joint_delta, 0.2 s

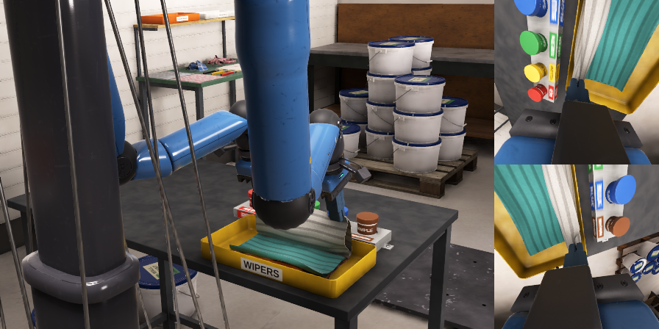R joints -19 3 101 -5 -88 -72, 498 -98 969, 29 0 -96, 96 0 29, 2. L joints -18 2 102 -6 -88 -72, 496 100 969, 30 0 -95, -95 0 -30, 2. Torso joints 837. Base. Camera -635 -707 1485, 76 58 -30, 60 -80 -3

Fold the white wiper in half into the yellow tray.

R486457522483556517498 L486459519483557517499 B500500500
